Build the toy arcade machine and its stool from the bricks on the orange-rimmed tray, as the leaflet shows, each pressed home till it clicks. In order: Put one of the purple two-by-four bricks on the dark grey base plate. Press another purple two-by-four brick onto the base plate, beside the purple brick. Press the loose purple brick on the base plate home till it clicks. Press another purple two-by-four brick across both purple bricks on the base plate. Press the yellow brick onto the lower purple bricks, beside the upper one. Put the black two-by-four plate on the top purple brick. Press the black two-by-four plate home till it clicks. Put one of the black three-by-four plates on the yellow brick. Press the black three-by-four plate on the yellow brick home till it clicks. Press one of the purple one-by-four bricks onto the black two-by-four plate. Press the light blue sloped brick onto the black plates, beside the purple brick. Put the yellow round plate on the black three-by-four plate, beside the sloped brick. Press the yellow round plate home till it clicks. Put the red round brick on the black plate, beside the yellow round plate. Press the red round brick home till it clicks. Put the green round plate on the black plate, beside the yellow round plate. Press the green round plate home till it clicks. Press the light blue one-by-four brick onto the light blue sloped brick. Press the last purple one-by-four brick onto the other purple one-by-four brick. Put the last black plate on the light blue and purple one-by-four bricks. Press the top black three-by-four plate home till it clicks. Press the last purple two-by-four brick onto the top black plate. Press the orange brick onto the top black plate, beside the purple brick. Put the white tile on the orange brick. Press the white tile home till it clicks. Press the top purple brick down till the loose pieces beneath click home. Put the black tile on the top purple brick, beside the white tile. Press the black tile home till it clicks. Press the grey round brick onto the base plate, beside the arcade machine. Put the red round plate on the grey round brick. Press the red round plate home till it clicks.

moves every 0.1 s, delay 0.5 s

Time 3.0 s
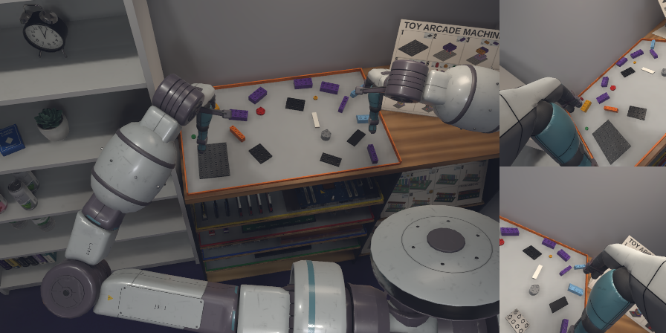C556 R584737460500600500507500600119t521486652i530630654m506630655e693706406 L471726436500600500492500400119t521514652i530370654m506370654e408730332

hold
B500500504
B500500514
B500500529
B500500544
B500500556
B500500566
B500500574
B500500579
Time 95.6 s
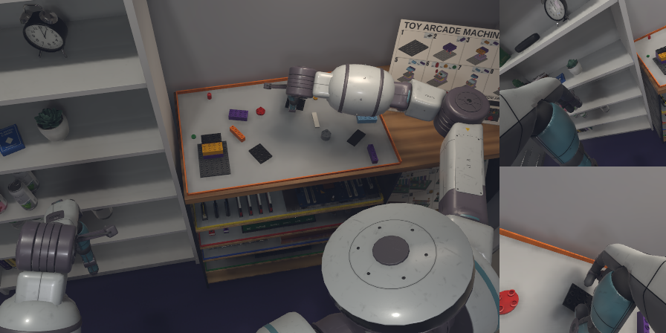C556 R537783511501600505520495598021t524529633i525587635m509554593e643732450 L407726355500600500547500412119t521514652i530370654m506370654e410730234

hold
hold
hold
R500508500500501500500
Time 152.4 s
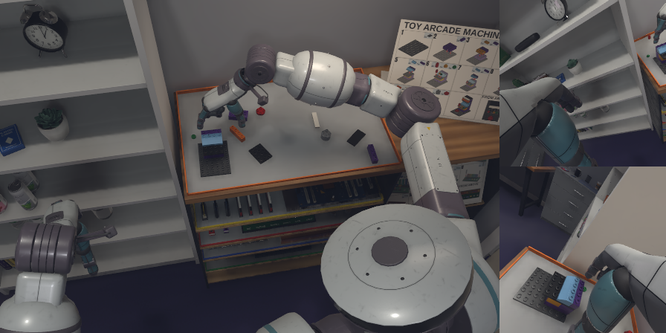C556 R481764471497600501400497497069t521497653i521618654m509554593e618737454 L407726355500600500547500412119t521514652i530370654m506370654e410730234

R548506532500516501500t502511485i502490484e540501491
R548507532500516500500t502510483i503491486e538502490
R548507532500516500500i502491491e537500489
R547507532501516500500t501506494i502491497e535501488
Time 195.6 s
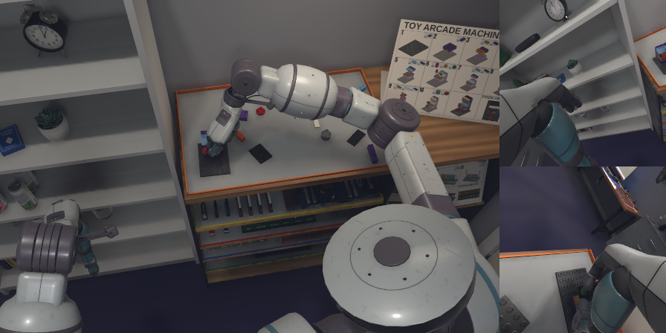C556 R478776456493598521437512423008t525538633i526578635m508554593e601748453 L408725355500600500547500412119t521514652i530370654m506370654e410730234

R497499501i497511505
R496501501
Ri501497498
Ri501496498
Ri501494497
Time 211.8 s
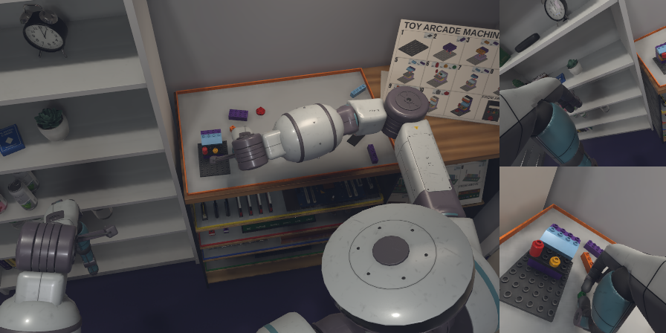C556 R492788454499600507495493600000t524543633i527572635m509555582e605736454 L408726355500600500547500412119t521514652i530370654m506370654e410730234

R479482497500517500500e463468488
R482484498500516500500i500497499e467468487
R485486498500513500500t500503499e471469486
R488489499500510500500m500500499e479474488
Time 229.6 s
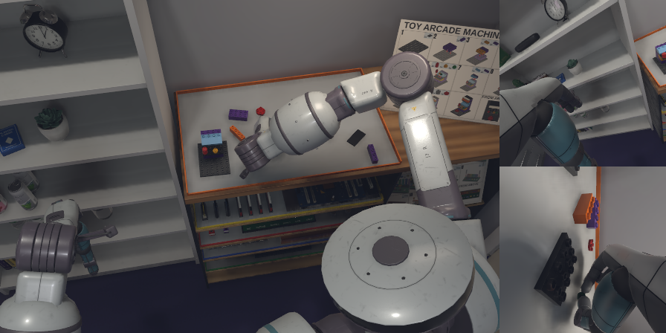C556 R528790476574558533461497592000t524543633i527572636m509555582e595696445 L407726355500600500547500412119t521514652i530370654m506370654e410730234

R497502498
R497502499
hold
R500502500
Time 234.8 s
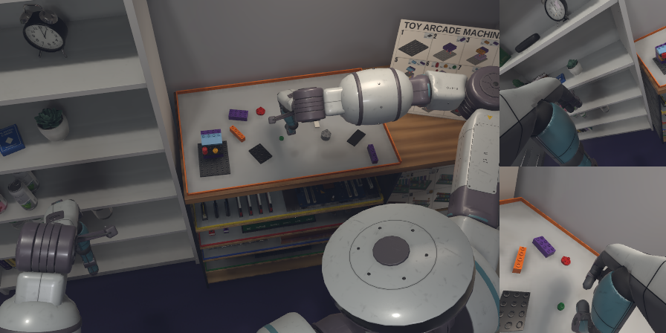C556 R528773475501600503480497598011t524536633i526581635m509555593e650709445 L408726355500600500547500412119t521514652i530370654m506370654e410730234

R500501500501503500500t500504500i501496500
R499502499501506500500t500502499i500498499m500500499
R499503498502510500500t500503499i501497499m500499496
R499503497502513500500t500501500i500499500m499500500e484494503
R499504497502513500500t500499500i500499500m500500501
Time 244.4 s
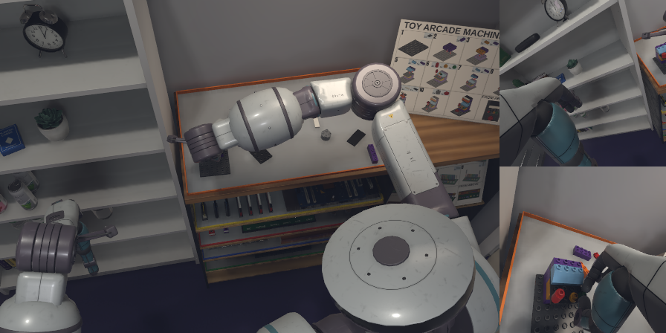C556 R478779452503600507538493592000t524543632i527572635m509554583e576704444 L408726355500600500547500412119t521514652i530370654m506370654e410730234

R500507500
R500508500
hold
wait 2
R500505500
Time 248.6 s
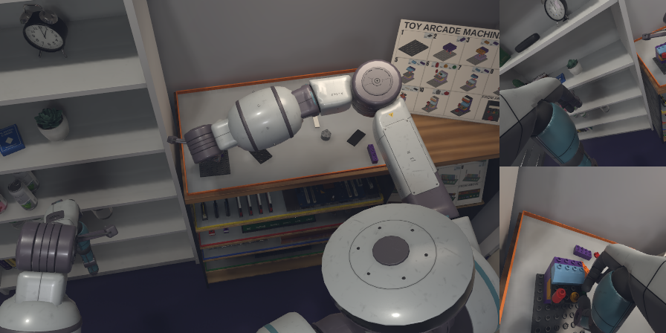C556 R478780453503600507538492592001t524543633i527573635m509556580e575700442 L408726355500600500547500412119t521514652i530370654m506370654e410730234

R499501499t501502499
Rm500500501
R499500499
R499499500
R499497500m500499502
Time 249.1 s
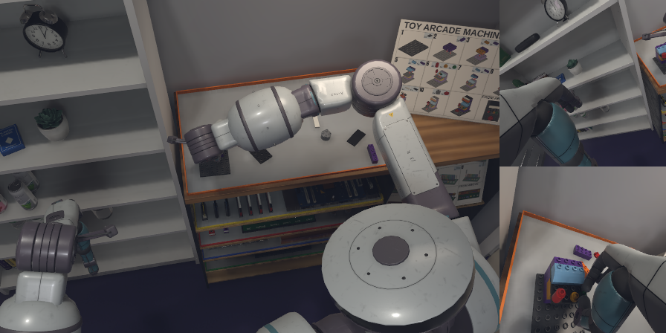C556 R478779453503600507538492592000t525543633i527573635m509556579e575699442 L408726355500600500547500412119t521514652i530370654m506370654e410730234

R500496500t500501499i500498499
R500495500i500499499m500499503
R500495500
R500494500i500498500m500500502
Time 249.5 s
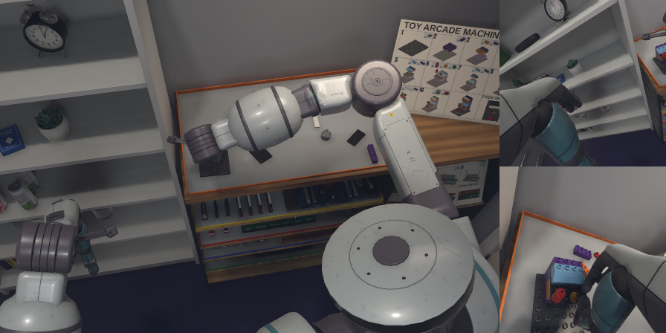C556 R477779452503600507538493592000t525543633i527572635m509556580e575699442 L408726355500600500547500412119t521514652i530370654m506370654e410730234

Rm500500502
hold
hold
R502493500
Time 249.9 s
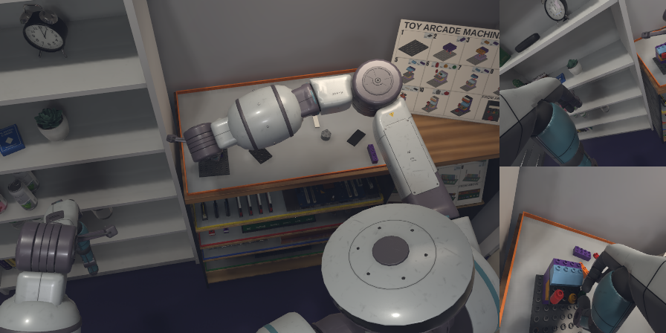C556 R477777452503600507538493592000t525543632i527572635m509554583e576699442 L407726355500600500547500412119t521514652i530370654m506370654e410730234

R507489501e506491499
R517498501e515494503
R527515502500501500500e522502508
R530526502
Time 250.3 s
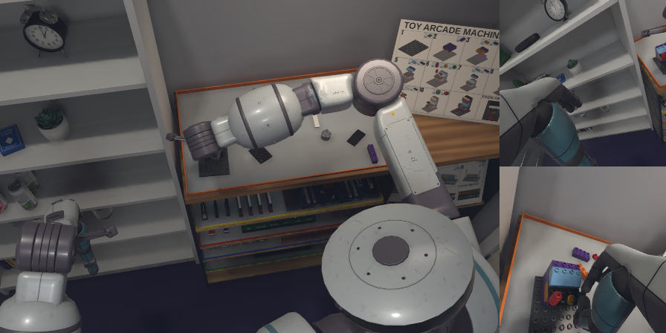C556 R477776452503600507538493592000t525543633i527572636m509554585e576698441 L407726355500600500547500412119t521514652i530370654m506370654e410730234

R526526503
R520524502
R515522501
R510519500
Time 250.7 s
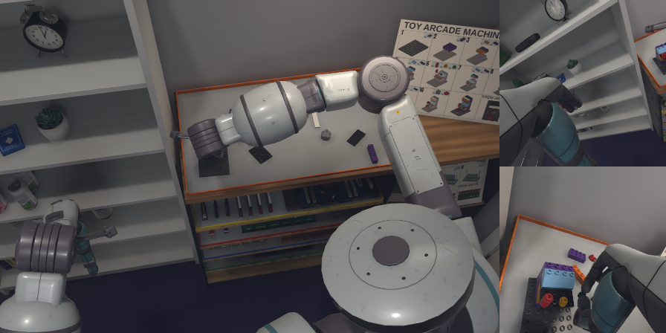C556 R483777452503600507538492592000t525543633i527572636m509554585e581697443 L407726355500600500547500412119t521514652i530370654m506370654e410730234

R506516500e501506502
R502512500e499504501
R500508500e498501500
R500505500e500503501
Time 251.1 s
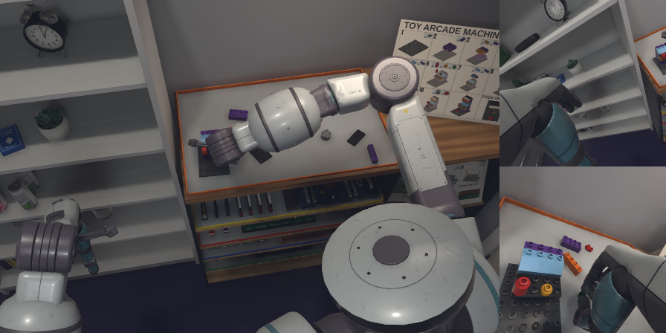C556 R492786453503600507539493592000t525543633i527572636m509554585e588702446 L408726355500600500547500412119t521514652i530370654m506370654e410730234

Re499501500
hold
hold
hold
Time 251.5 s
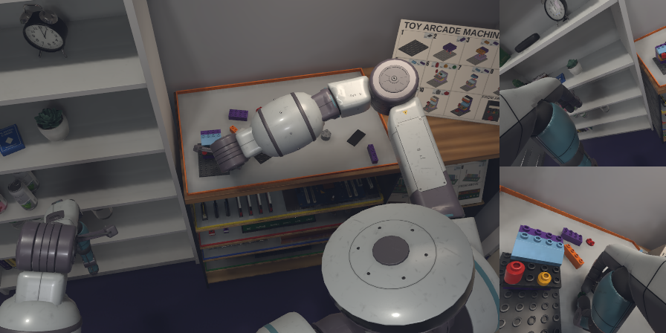C556 R494792453503600507539493592000t525543633i527572636m509554585e588704447 L407726355500600500547500412119t521514652i530370654m506370654e410730234

R500501500
R500502500t500502500i501498498
hold
Rt500501500i500498499
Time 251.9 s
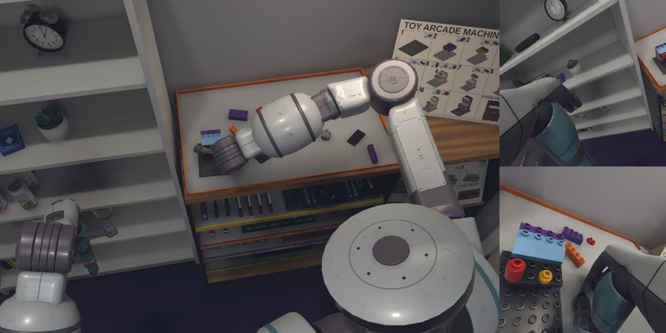C556 R494792453503600507539493592000t525543632i527572636m509554585e588704447 L407726355500600500547500412119t521514652i530370654m506370654e410730234

Ri500500501
Rt500499500
Ri500501501
Rt500498500i499502500
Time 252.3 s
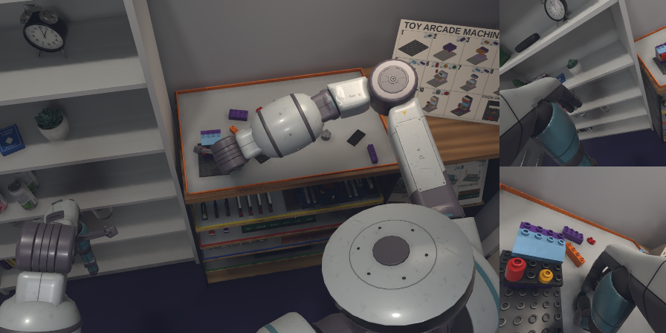C556 R494792453503600507539493592000t525543633i527571635m509554585e588704447 L408726355500600500547500412119t521514652i530370654m506370654e410730234

hold
Rt500496500i499504500
Rt500496500i499504500
Ri499504500m500500501
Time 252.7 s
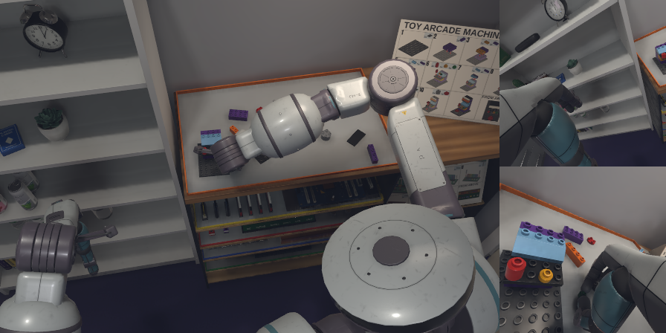C556 R494792453503600507539493592001t524542633i527572636m509554585e588704447 L407726355500600500547500412119t521514652i530370654m506370654e410730234

Rt500499500m500500504
Rt500501500m500500506
Ri500500499m500500506
hold
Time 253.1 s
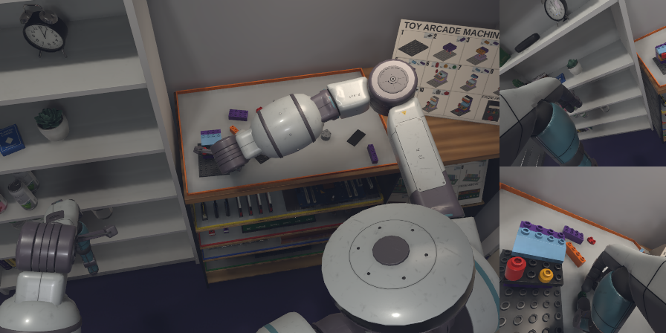C556 R494793453503600507539493592006t524539633i526576636m509554585e588704447 L407726355500600500547500412119t521514652i530370654m506370654e410730234

Rm500500502
hold
hold
R500492500i500501500
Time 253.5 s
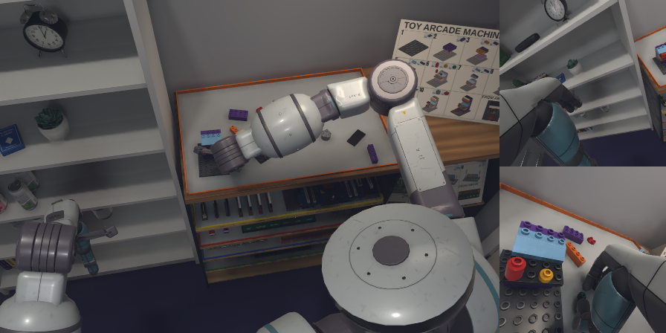C556 R494793453503600507539493592007t524538633i526578636m509554591e588704447 L407726355500600500547500412119t521514652i530370654m506370654e410730234

R500482500500499500500
R501474500500494500500
R503473500500489500500t500501500i500499500e518483498
R504474501500486501500e523482498
R504477501500484501500
R503482500500485500500t500501500i500499500
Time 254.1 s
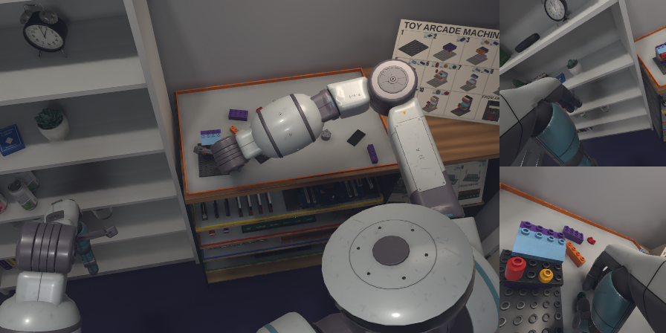C556 R494791453503600507539493592007t524538633i526578635m509554592e589703447 L407726355500600500547500412119t521514652i530370654m506370654e410730234

R502487501499488500500t500502499i500498499m500500497
R501491501499492500500t500499500i500499500m500500501
R501494501500495501500t500500501m500500501
R501497500500497500500
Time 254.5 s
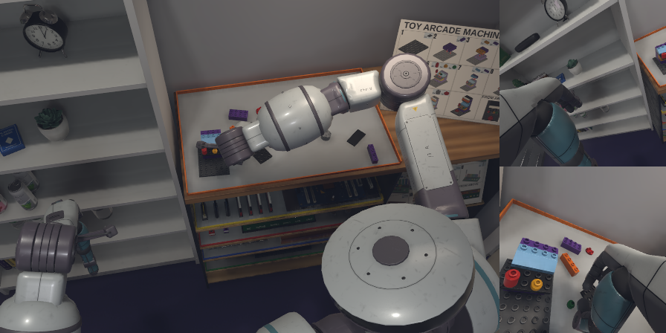C556 R495780453502600507524493597006t524539633i526578635m509554593e597696446 L407726355500600500547500412119t521514652i530370654m506370654e410730234

hold
hold
hold
R498509499
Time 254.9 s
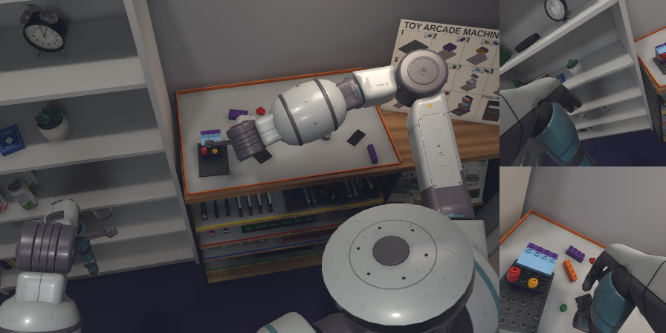C556 R495775454501600507509493599005t524540632i526576635m509554592e603695446 L407726355500600500547500412119t521514652i530370654m506370654e410730234

R496517499
R494525499e490510503
R494527500e490511503
R496527499501500501500e491512503
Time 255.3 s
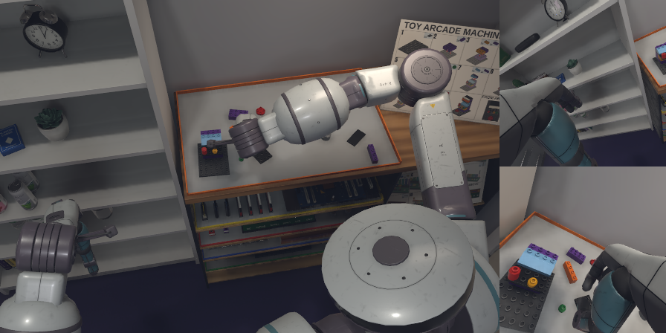C556 R496775454501600507507493600005t524540633i526576635m509554593e604695446 L407726355500600500547500412119t521514652i530370654m506370654e410730234

R498524499e493512503
R500519500
R500516500
R500511500
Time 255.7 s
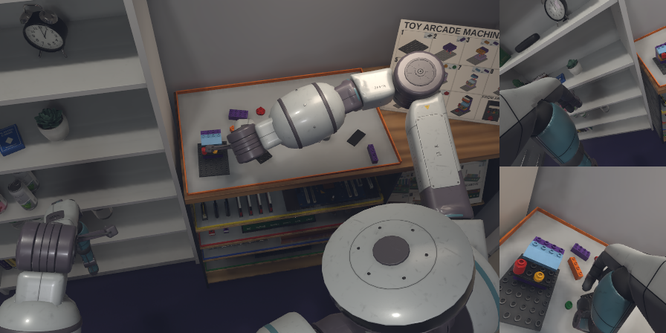C556 R494783453501600507507493600005t525540633i526576635m509554593e600699447 L407726355500600500547500412119t521514652i530370654m506370654e410730234

R500507500
R500504500
hold
hold
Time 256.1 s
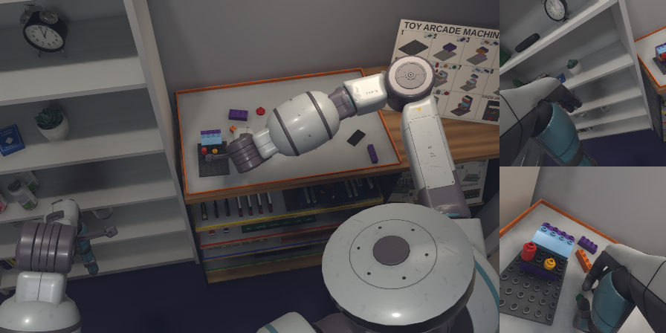C556 R493792453500600507507493599005t524540633i526576635m509554593e598703448 L408726355500600500547500412119t521514652i530370654m506370654e410730234

hold
Rt500503500i501497500
Rt500504500i501495500
hold
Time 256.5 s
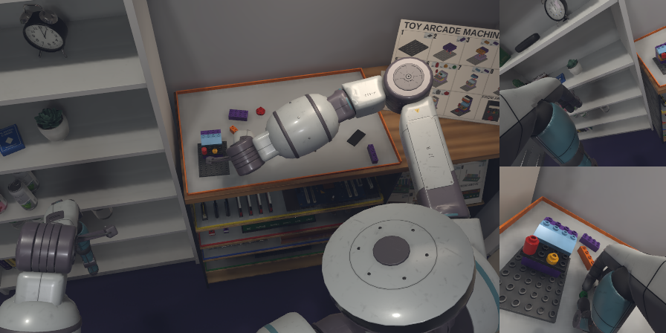C556 R493793453500600507507493599004t524540633i526576635m509554593e598704448 L408726355500600500547500412119t521514652i530370654m506370654e410730234

R501501500t500500501i499500500
Rt500500499i500499499m500500499
Rt500502499i500497499m500500496
Ri501497499
R500501500i501497499m500500496
Rt500503499m500500496
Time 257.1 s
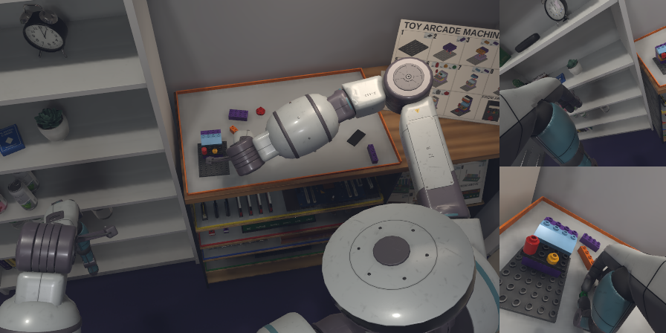C556 R493793453500600507507493599001t524542633i527574635m509554593e598704448 L407726355500600500547500412119t521514652i530370654m506370654e410730234

Ri500497499m500500496
Rm500500496
hold
Rm500500496
R500500500
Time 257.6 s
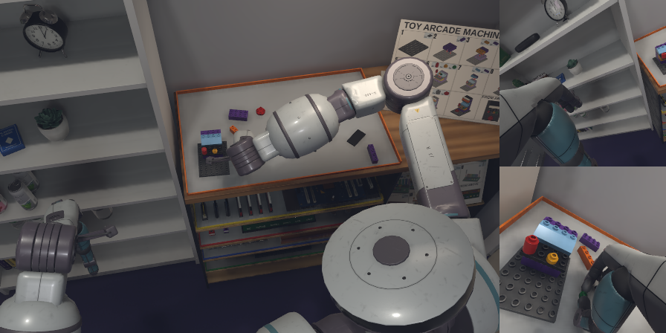C556 R493793453500600507507493599001t524542633i527573635m509554588e598704448 L407726355500600500547500412119t521514652i530370654m506370654e410730234

R500499500
R500497500
R500495500
R500493500
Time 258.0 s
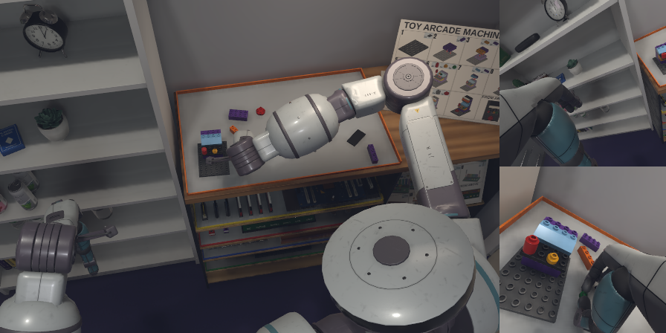C556 R493793453500600507507493599001t524543632i527573635m509554584e598704448 L407726355500600500547500412119t521514652i530370654m506370654e410730234

R500492500
R500493500
R500495500
hold
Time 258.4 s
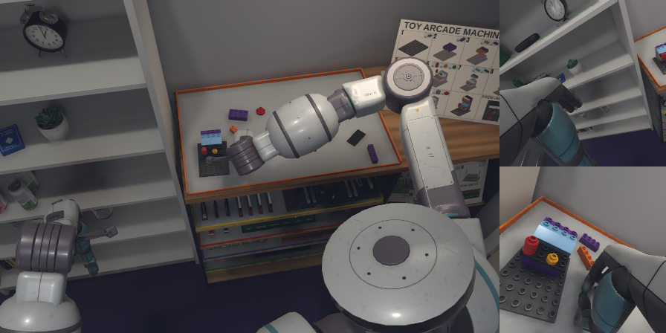C556 R493792453500600507507493599000t524543633i527572635m509554581e598704448 L407726355500600500547500412119t521514652i530370654m506370654e410730234

hold
hold
R500497500
R500493500
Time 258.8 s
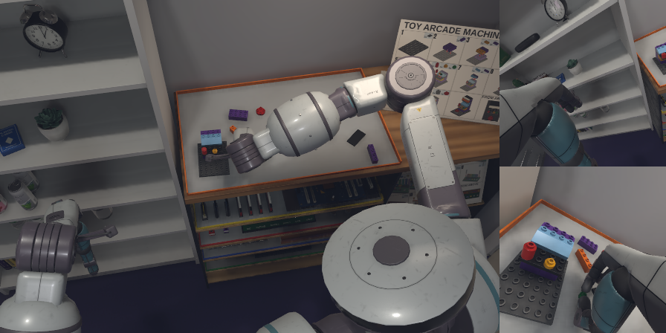C556 R493790453500600507507493599000t524543633i527572635m509554581e599703448 L407726355500600500547500412119t521514652i530370654m506370654e410730234

R500490500
R500490500
R499490500500501500500e498492497
R496489500500503500500
R490487499500506500500
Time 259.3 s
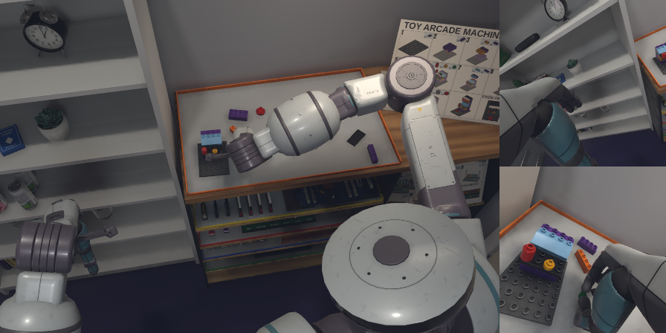C556 R493789453500600507507493599000t524543633i527572635m509554581e599702448 L407726355500600500547500412119t521514652i530370654m506370654e410730234

R484485499500509499500
R477484498500512499500
R473483498500515500500e462494489
R475486498500514500500e465495489
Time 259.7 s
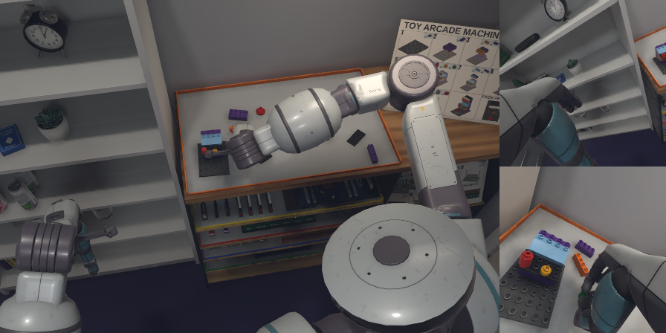C556 R493784453500600507508493599000t524543633i527572635m509554581e598699447 L408726355500600500547500412119t521514652i530370654m506370654e410730234

R479488498500512500500e471496490
R486492499500509500500
R490494500501506500500
R495497500
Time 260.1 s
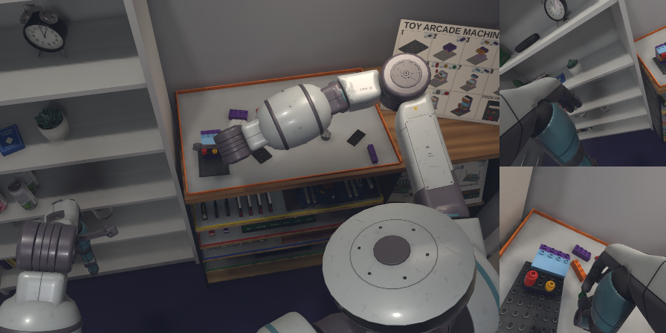C556 R486778453501600507522493597000t524543633i527572635m509554581e587698444 L408726355500600500547500412119t521514652i530370654m506370654e410730234

hold
hold
R500504500
R499509500
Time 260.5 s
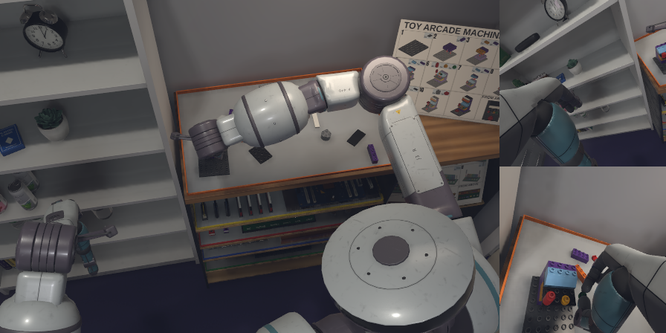C556 R479774452502600506537493593000t524543633i527572635m509554581e577697441 L407726355500600500547500412119t521514652i530370654m506370654e410730234

R499511500
R499509500
R499506500
R499504500
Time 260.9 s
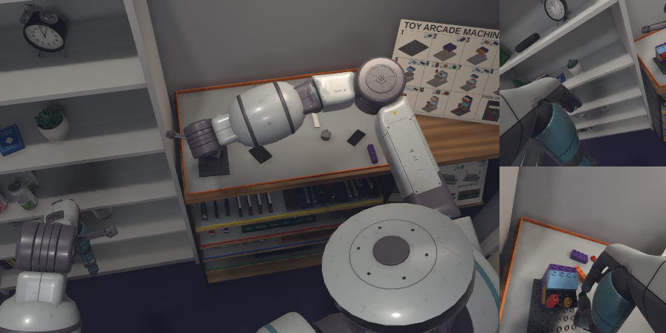C556 R478773452502600507538492592000t524543633i527572635m509554581e577697441 L407726355500600500547500412119t521514652i530370654m506370654e410730234

R500502500
hold
hold
R500500500
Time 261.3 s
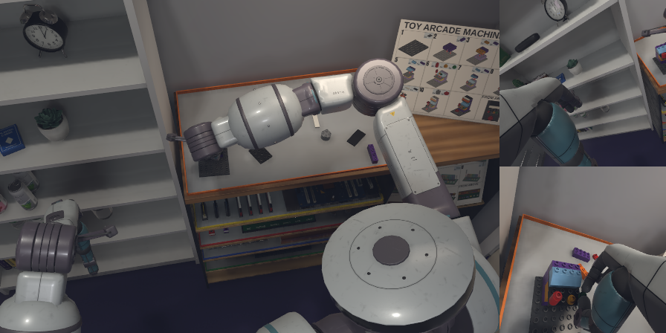C556 R477777452502600507538492592000t524543633i527572635m509554581e576699442 L407726355500600500547500412119t521514652i530370654m506370654e410730234

hold
hold
R499501499500501500500
hold
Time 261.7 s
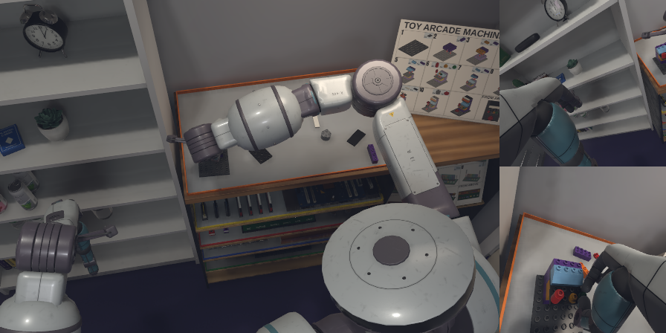C556 R477778452502600507538492592000t524543633i527572635m509554581e576699442 L407726355500600500547500412119t521514652i530370654m506370654e410730234

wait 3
R500501500
hold
R500502500
hold
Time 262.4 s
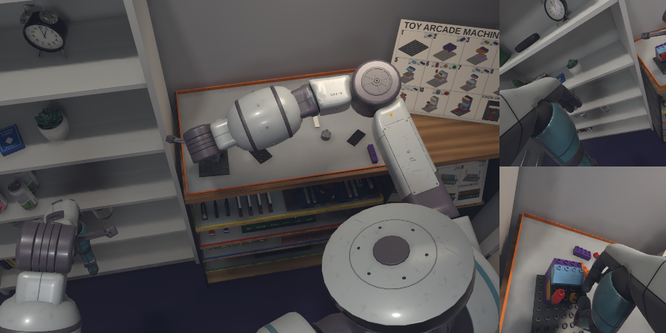C556 R477778452502600507539492592000t524543633i527572635m509554581e575700442 L407726355500600500547500412119t521514652i530370654m506370654e410730234

R500502500
hold
hold
hold
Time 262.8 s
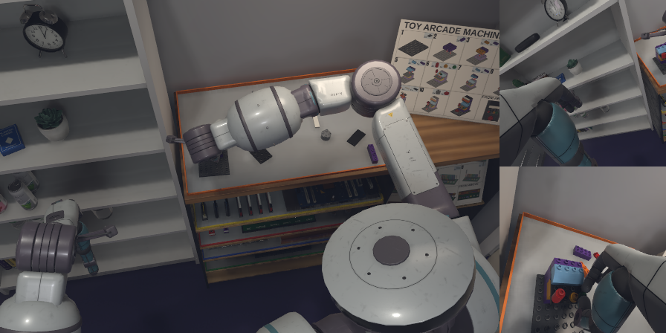C556 R477779452502600507539492592000t524543633i527572635m509554581e575700442 L407726355500600500547500412119t521514652i530370654m506370654e410730234

hold
hold
Rt500502500m500501500
Rt500501500i500499500m500501500
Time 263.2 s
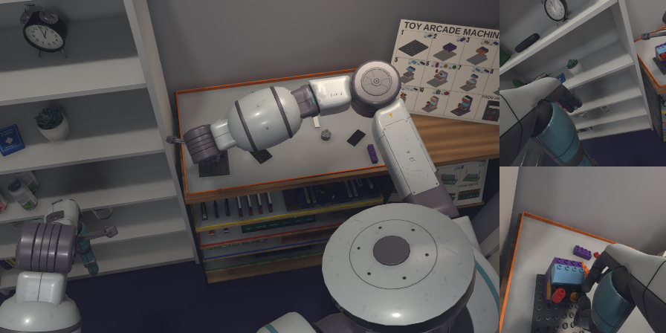C556 R477779452502600507539492592000t524543633i527572635m509554581e575700442 L408726355500600500547500412119t521514652i530370654m506370654e410730234

Rt500499500i500501500m500499500
Rm500499500
Rt500498500i500502500
R500500500t500498500
Rt500496500i499504500
Rt500497500i499504500m500500502
Rm500500507
Ri500502500m500500508
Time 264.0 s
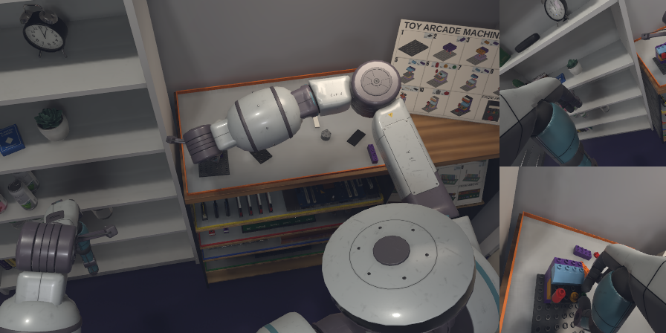C556 R477779452502600507539492592001t524542633i527573635m509554581e575700442 L407726355500600500547500412119t521514652i530370654m506370654e410730234

R500499500m500500508
R500492500
R500486500499500500500m500501503e502490497
R499486497495500501500m500501502
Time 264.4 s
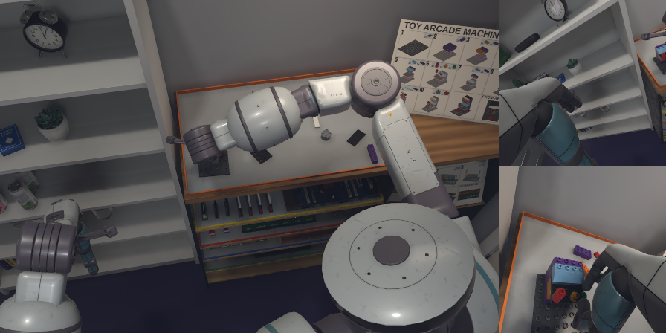C556 R477779452502600507539492592007t524539633i526578635m509554583e575700442 L407726355500600500547500412119t521514652i530370654m506370654e410730234

R498492493492500503500
R498497492491500504500
R498499494491500503500
R498500495492500502500
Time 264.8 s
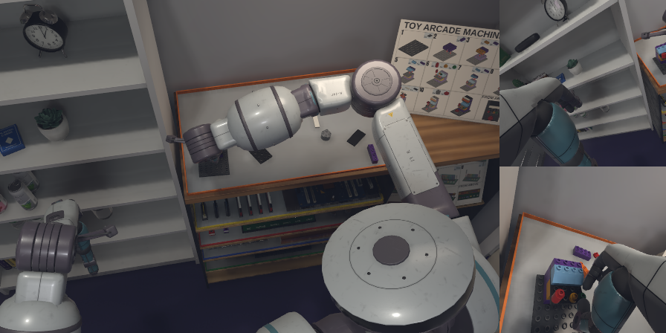C556 R477776452502600507539493592008t524538633i526579635m509554591e576698441 L407726355500600500547500412119t521514652i530370654m506370654e410730234

R498500495494500502500
R499500496496500502500
R500500498497500501500
hold
